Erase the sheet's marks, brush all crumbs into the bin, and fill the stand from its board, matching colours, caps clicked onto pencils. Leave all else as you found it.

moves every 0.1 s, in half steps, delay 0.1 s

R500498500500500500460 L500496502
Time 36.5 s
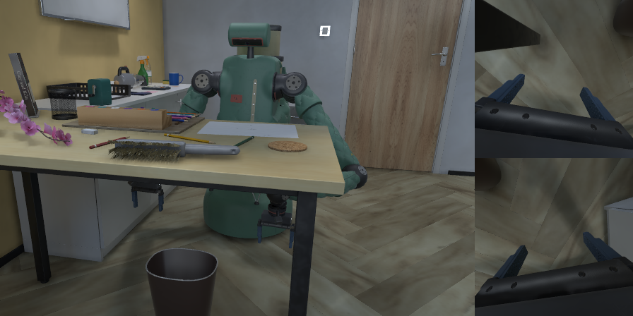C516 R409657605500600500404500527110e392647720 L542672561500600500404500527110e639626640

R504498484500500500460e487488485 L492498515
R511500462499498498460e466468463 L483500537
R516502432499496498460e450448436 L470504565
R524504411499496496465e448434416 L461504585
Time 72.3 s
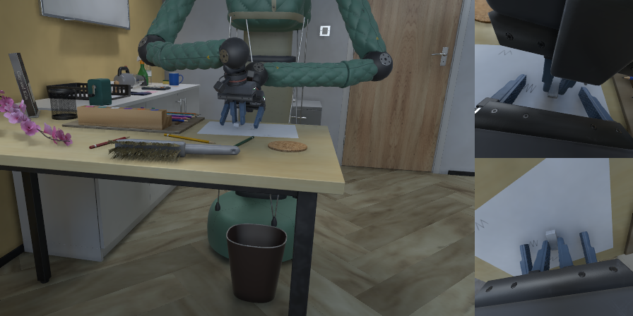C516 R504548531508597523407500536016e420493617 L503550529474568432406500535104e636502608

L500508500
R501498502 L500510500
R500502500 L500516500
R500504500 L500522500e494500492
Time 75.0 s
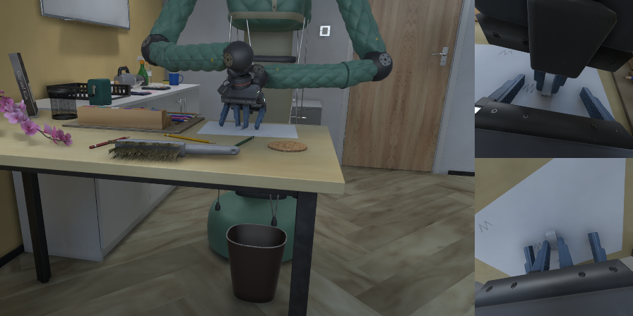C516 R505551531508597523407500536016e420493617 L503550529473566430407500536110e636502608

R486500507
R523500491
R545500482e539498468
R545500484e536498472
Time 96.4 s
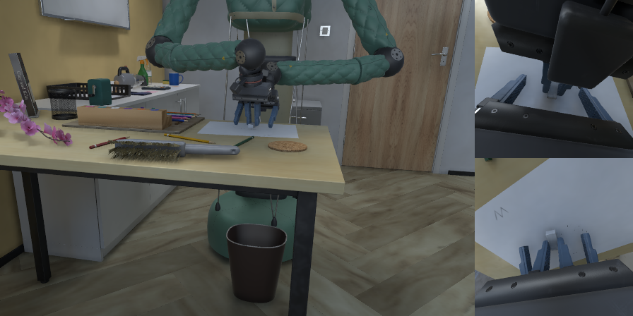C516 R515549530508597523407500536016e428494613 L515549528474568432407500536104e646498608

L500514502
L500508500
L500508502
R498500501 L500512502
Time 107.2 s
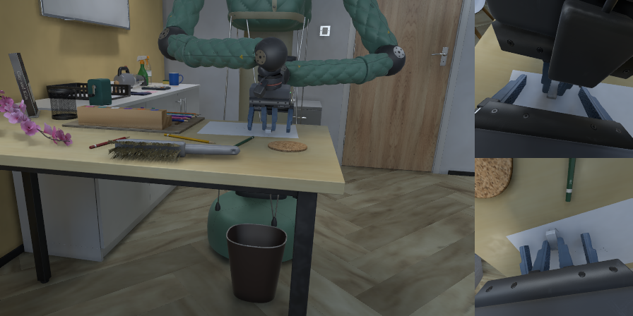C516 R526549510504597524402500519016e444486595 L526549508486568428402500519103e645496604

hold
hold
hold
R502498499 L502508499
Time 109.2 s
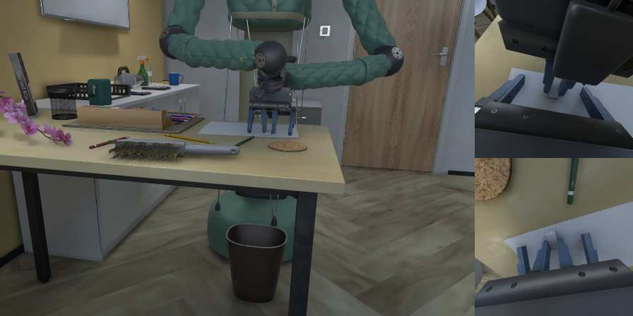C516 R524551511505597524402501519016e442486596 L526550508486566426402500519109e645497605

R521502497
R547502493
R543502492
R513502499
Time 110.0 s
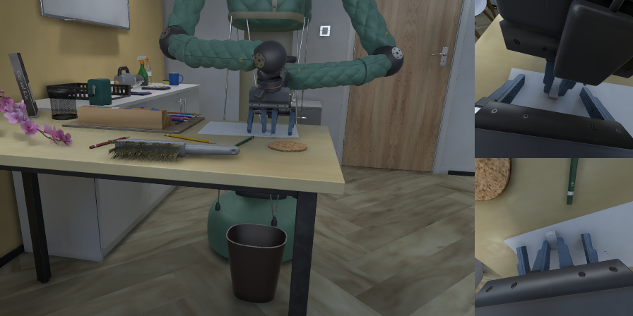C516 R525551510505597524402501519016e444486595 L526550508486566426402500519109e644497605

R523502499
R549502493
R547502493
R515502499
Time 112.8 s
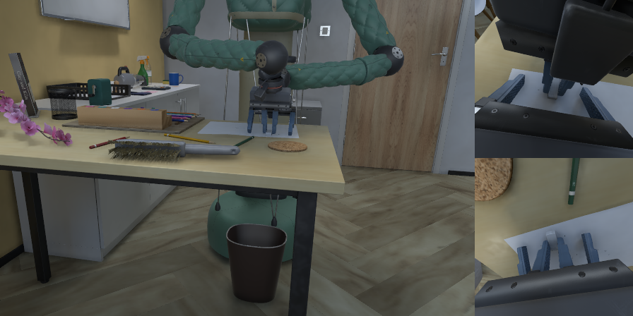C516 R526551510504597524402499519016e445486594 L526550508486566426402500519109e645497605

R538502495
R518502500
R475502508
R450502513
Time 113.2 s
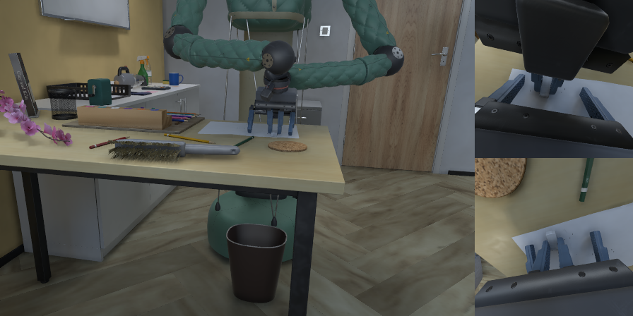C516 R529551510504597524402500519016e447486594 L526550508486566426402500519109e645497605

R446502512
R482502506
R521502497e525492483
R549502493
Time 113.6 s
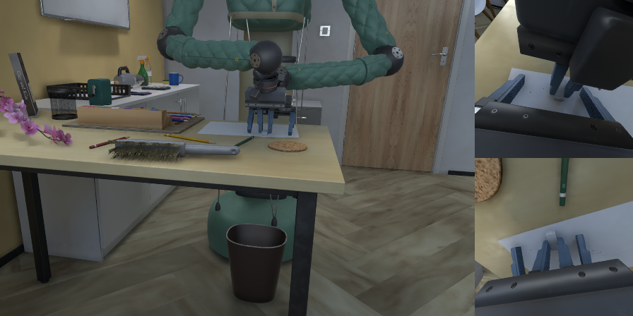C516 R526551510505597524402500519016e444486595 L526550508486566426402500519109e645497605

R547502493
R515502499
R474502506
R448502512
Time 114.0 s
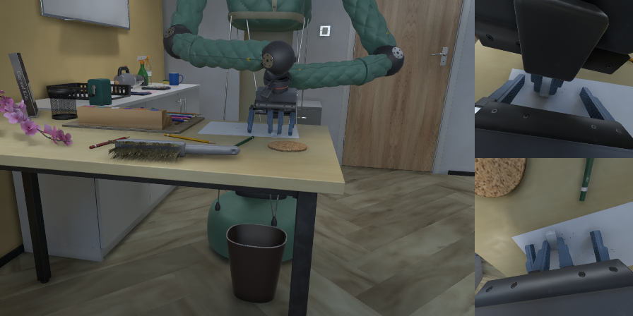C516 R529551510504597524402499519016e448485593 L526550508486566426402500519109e645497605

R448502512
R482502506
R521502497
R549502491
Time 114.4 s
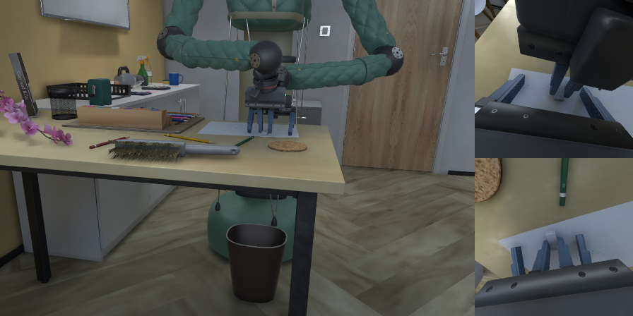C516 R526551510505597524402501519016e444486595 L526550508486566426402500519109e645497605

R547502493
R514502501
R471502508e476498505
R448502512
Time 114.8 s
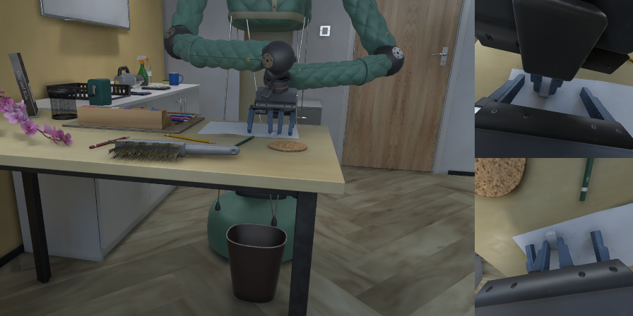C516 R528551510504597524402500519016e446486594 L526550508486566426402500519109e645497605

R448502512
R482502506
R523502497
R549502491
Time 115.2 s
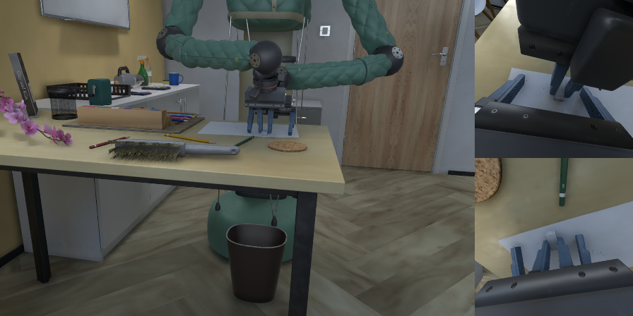C516 R524551511505597524402501519016e442486596 L526550508486566426402500519109e645497605

R547502493
R515502499
R473502508
R448502512
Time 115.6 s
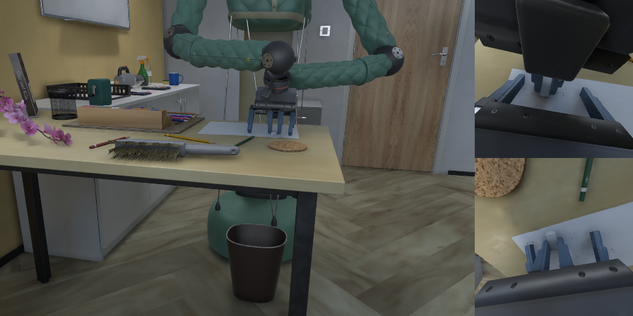C516 R528551510504597524402499519016e446486594 L526550508486566426402500519109e645497605

R450502513
R485502504
R521502497
R528502496
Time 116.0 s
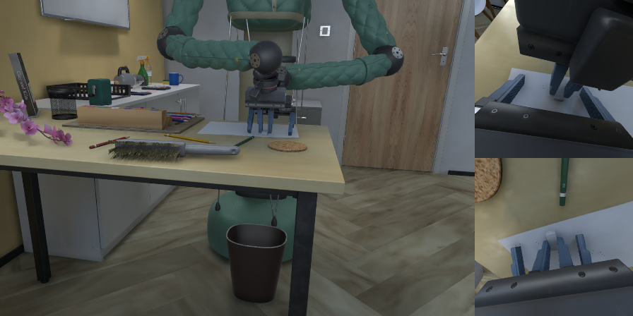C516 R526551510505597524402501519016e444486595 L526550508486566426402500519109e645497605

hold
hold
hold
hold
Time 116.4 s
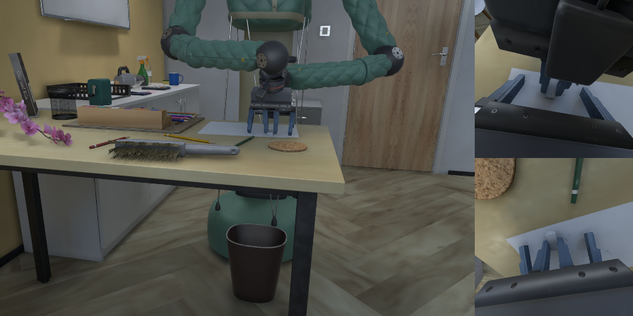C516 R527551510505597524402500519016e446486595 L526550508486566426402500519109e645497605

hold
hold
hold
hold
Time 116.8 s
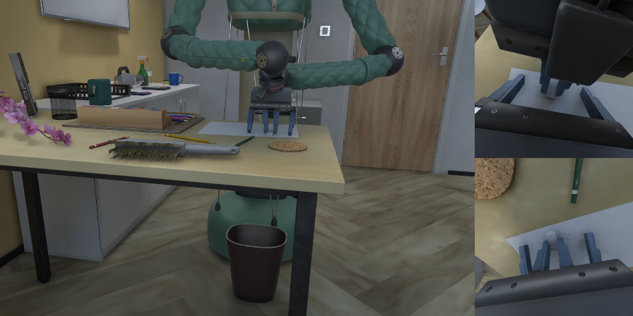C516 R527551510505597524402501519016e446486595 L526550508486566426402500519109e645497605

hold
hold
hold
hold
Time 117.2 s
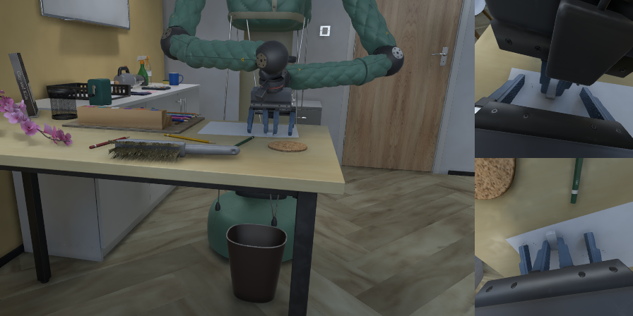C516 R527551510505597524402501519016e446486595 L526550508486566426402500519109e645497605

hold
hold
hold
hold
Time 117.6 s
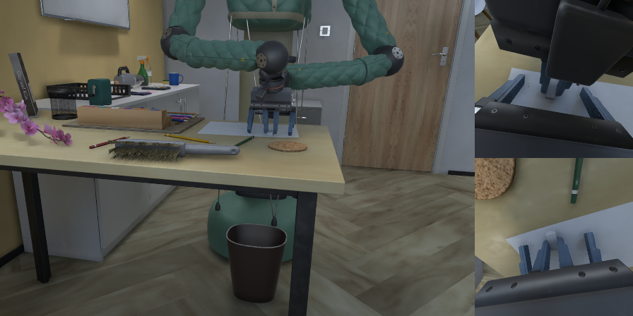C516 R527551510505597524402501519016e446486595 L526550508486566426402500519109e645497605

hold
R492480492e500486484
R486456480e493476476
R463438475498492500500
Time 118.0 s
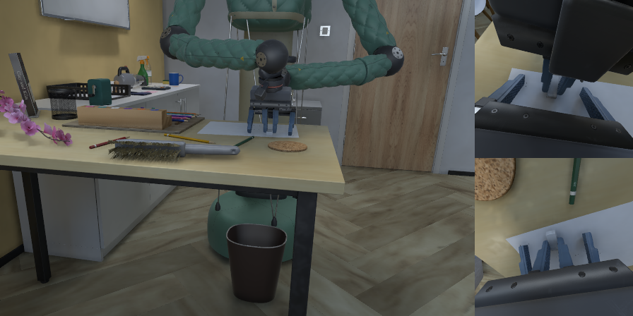C516 R526549509505597524402500519016e445486594 L526550508486566426402500519109e645497605

R434440482498480500500
R407450494496472499500
R397460500496468499500 L499522504
R390470504496466499500 L499502504
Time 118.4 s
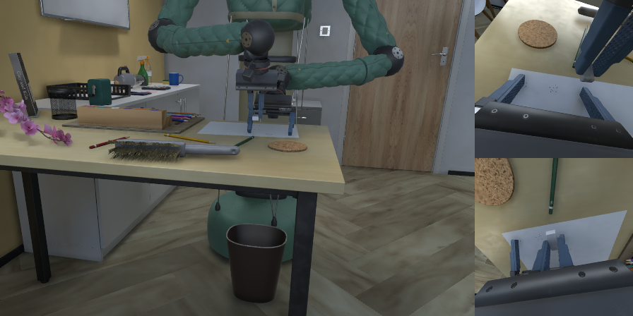C516 R510537506501598522400501502016e431479593 L526550508486566427402500519109e645497605

R392470505496464499500 L499476506507500498500e503490480
R395472508498466500500 L495446513515502496500e505480464
R393470507498466500500 L491422527525504492500e503472453
R391472507498466500500 L488426540534506488500e492472449
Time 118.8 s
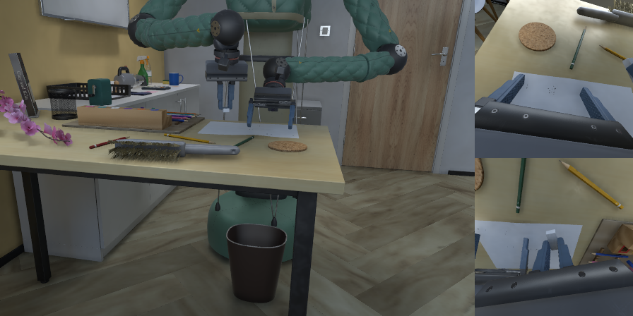C516 R488532506497598520403501477016e413474596 L526542510487574434402501520110e647494600

R390476504498464500500 L482436547541510485500e481476444
R390484502498464501500 L482444551545510484500e471480442
R387490498498464501500 L482444551547510485500
R388494496500466502500e441460515 L482444549546510487500
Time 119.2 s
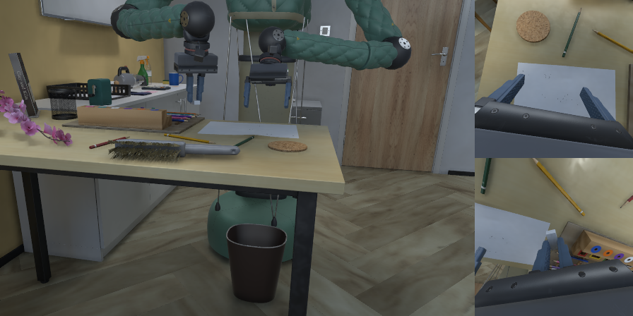C516 R466528507492598516412500453016e397466601 L523530519492591458404505527110e643489590

R390498496500466502500e447460514 L484444550546512487500
R390502496500466502500e453464515 L485442552546512488500
R392506495500464502500e459470515 L485442552544512488500
R395512493500466502500e464474512 L487450544539510491500
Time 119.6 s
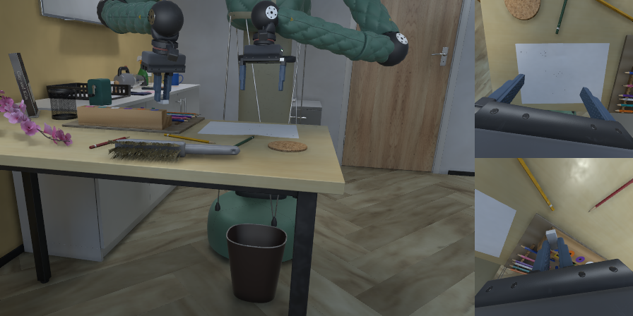C516 R443529505487598514426500433016e385458606 L520519529498599488407503536110e636486582

R391516490501466502500 L489460536532508493500e466486461
R396516489501466502500 L495476519517504496500e483482469
R396516487501466502500
R398520490501466504500 L503498503502500500500
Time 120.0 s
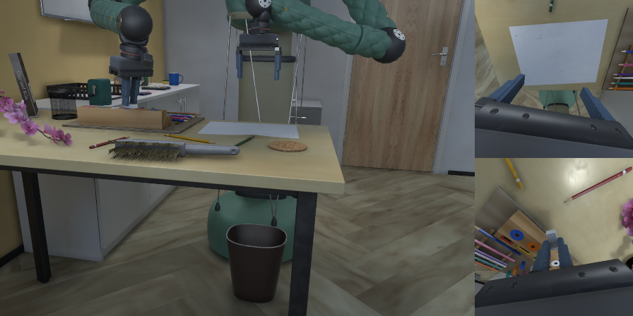C516 R423533503483598511442500418016e379454609 L518513533502600503408500540110e632484577

R395520491501466504500
R398524490501468504500
R406532490501472504500
R438546493501480502500
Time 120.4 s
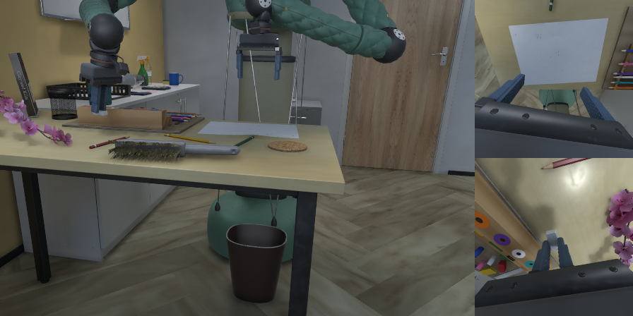C516 R402538501479597508462500407016e374450612 L518513534501600503408500540110e632484577

R476550498
R500534500500498502500
R504510501
hold
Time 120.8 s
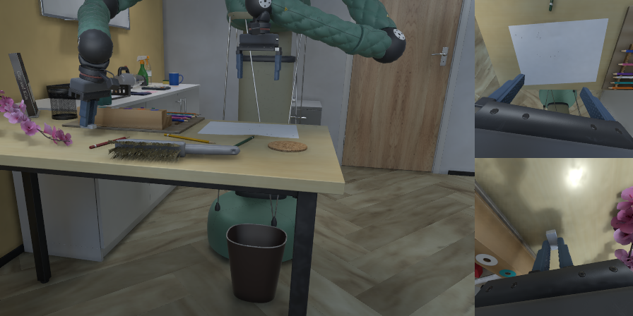C516 R396547500477597507468500405016e375452612 L518514533501600504408500540110e632484577

R501496504500500500500
hold
hold
R504496501
R504494501 L503498503
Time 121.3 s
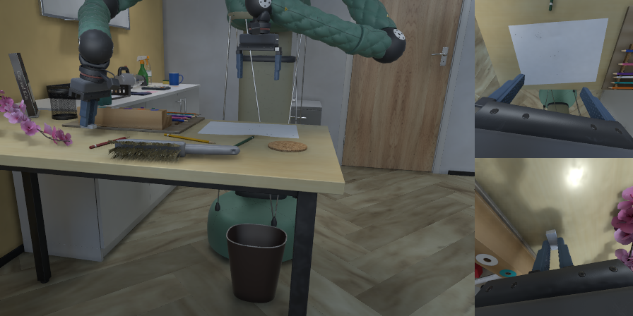C516 R396547500477597508468500405016e375452612 L518514533501600503408500540110e632484577

hold
hold
hold
R504506501
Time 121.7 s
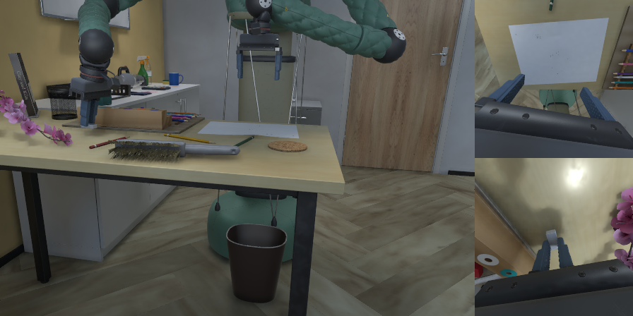C516 R396546500477597508468500405016e375452612 L518514534501600504408500540110e633484577

R506516499
R506518501
R504512501500500500524
hold
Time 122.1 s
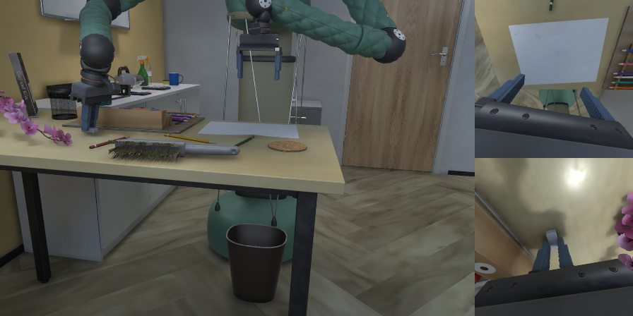C516 R397550500477597508468500405016e377453611 L518514534501600504408500540110e632484577

hold
hold
hold
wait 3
R501468502e501488488 L493502478499508506460e502470467
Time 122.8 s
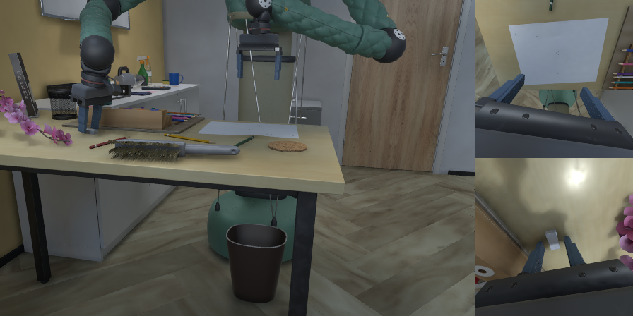C516 R397550500477597508468500405040e377453611 L518514534501600504408500540110e632484577

R504438501498500500540 L481508452499518512460e501458453
R512406501496506499540 L471514425500528518460e488462454
R528398505496512499540 L461520414499534522460
R540390505492520498540 L457518405494536525460
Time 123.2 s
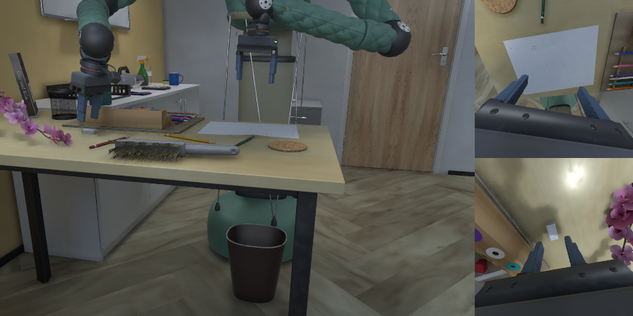C516 R398537500478597507466499406063e372447613 L513516523493600504415492553076e632478569

R550392508490526498536 L457518403492538525500
R558396508490530498500 L459518404492536525500
R564398507489532495500 L457518403490536526500
R576414508487536495500e508496483 L457518403488536526500
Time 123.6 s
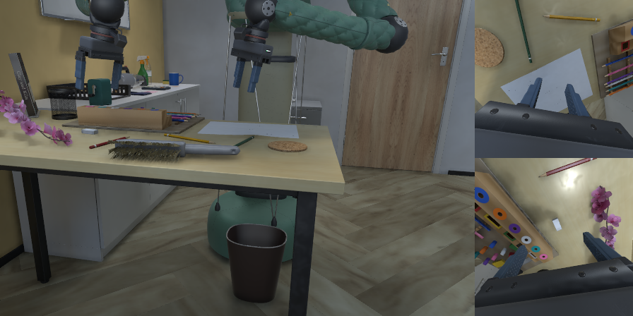C516 R409516501480598504449493414110e369444615 L504521503477597504434482573047e625475564

R590434509487542495500 L459518404486536525500
R606462511485546492500 L457516403484536525500
R614490513484548490500 L458516401484534525500
R618516514486550490500 L456518401482534524500
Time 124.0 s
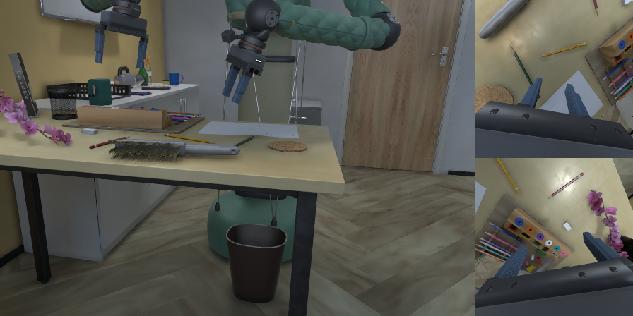C516 R427505503485599498426488434110e372448613 L495525483461592503459480589047e614473559

R614532513488548491500 L457516403480532524500
R612544513488546491500 L457518403477532525500
R606548511488544489500 L459516404477532525500
R606550513488544489500e564562489 L459518404475530525500
